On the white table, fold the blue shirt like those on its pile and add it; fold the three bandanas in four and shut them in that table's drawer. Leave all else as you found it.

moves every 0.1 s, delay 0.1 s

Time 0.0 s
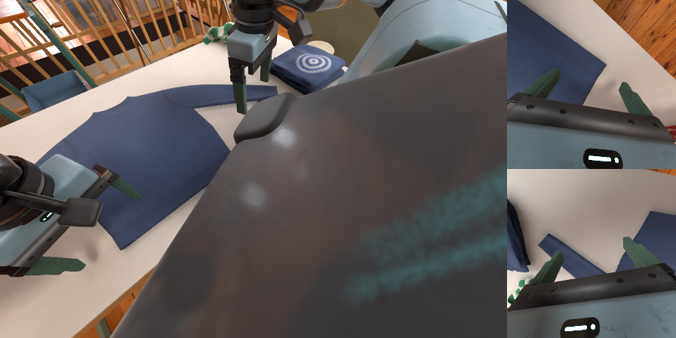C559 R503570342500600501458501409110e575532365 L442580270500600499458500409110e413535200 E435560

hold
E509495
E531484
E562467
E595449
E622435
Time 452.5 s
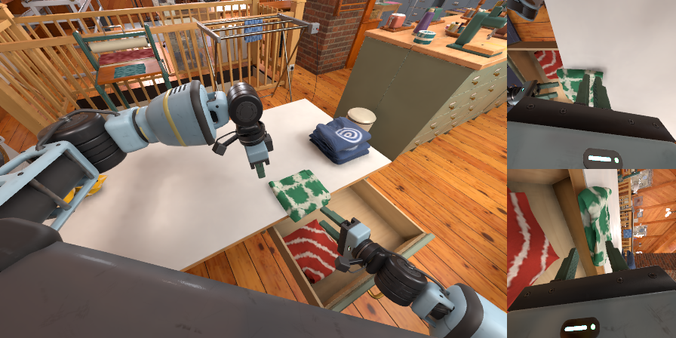C550 R556633316457534583484406530050e629595213 L513607337522597493481512597009e429561318 E512550

R498503503 L532513509499502497500
R498503504 L530514508500502497500
R498503505 L528515507500502497500
R498502505 L525516506500503497500
R497502505 L521518505500503498500
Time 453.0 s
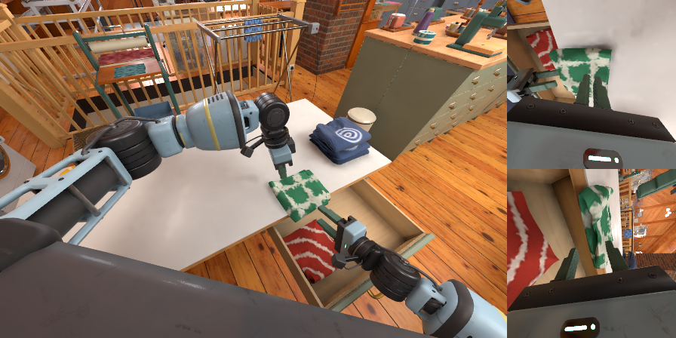C550 R555634318457534583484406530050e627597216 L530615342527596490486514598009e445566318 E512550

R496503506 L516520503500502498500
R496503508 L512522502499501498500e512508496
R496501508 L507521501
R496501507 L504517501
R498501504 L502510501
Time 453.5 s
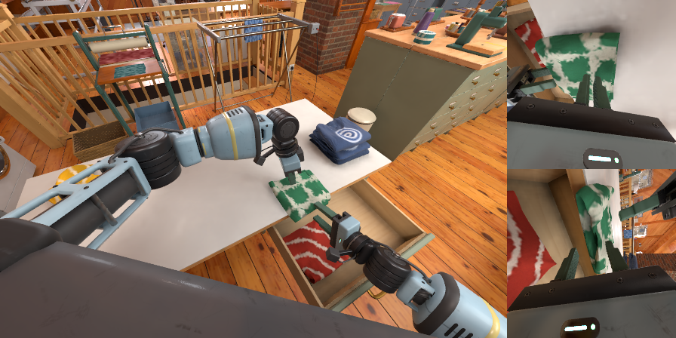C550 R552635322457534583484406530050e625599219 L537626343529595488489516598009e452570316 E512550

hold
hold
hold
L500501500
L500503500
L500504499
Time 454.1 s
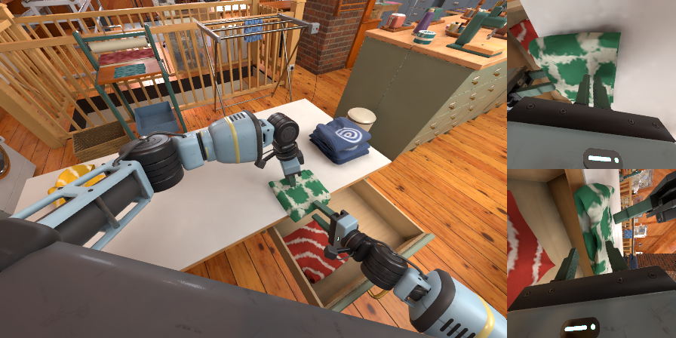C550 R552635323457534583484406530050e625599220 L537628344529595488489516598009e452571315 E512550

L500504499
L500504500
L500505501
L500505500
L500504500500500500497
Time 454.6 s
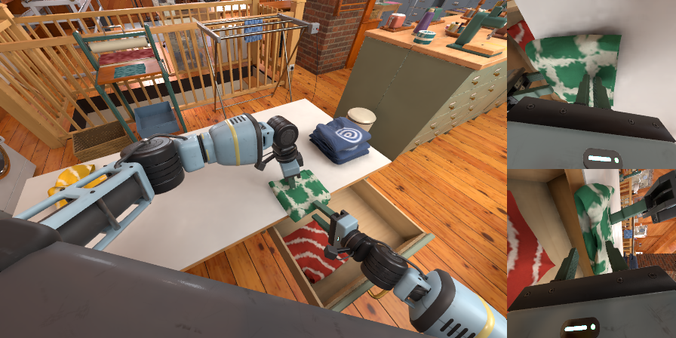C550 R552635322457534583484406530050e625599220 L537630343529595488489516598009e452572315 E512550

L500500500
hold
hold
hold
L500500500500500500507
hold
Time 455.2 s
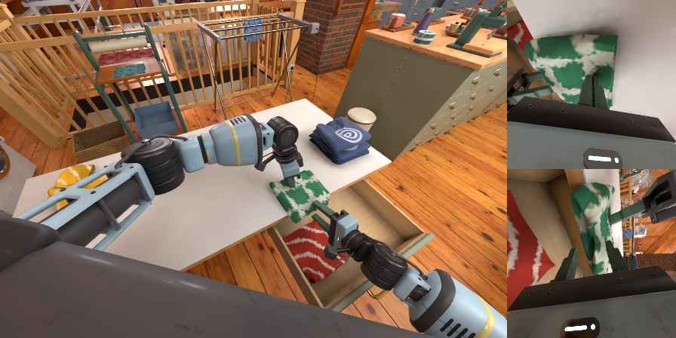C550 R552635322457534583484406530050e625599220 L537630343529595488489515598001e452572315 E512550

hold
R499500502
R498500503
R497500505
R496500507
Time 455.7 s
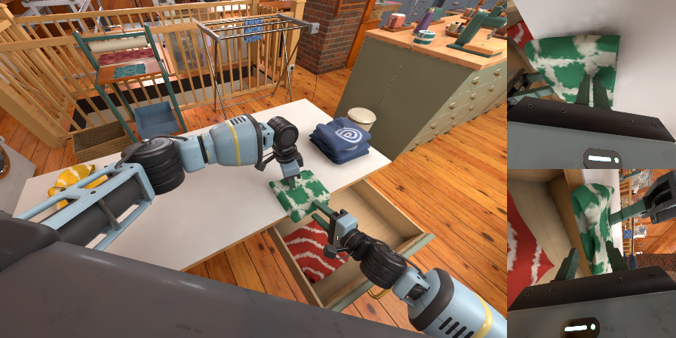C550 R552635323457534583484406530050e625599221 L537630343529595488489515598008e452572315 E512550

R496500507
R497500507
R497498505
R498495503
R499493502
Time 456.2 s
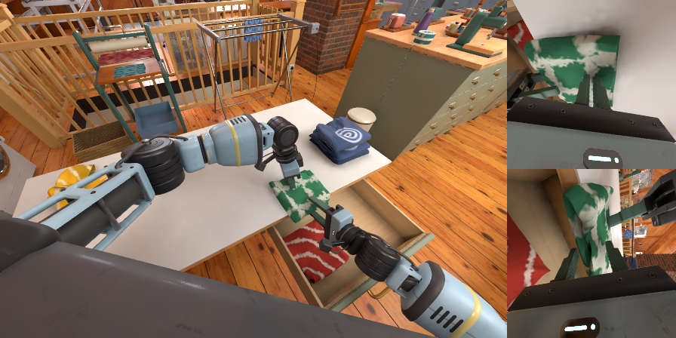C550 R550635327457534583484406530050e624600224 L537630343529595488489515598008e452572315 E512550

R500493501
R500492500
R500492500
R500492500
R500492499
